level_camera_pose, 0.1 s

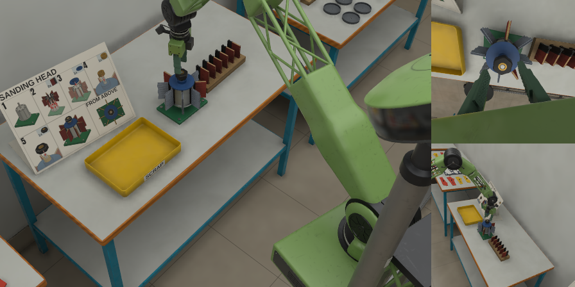R -88 1308 1493, 0 100 0, 27 0 96, 56. Base. Camera 1506, 2 76 66, 100 -3 0
R478827623500600500527500596056 B500500500

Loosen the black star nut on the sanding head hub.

R479833623
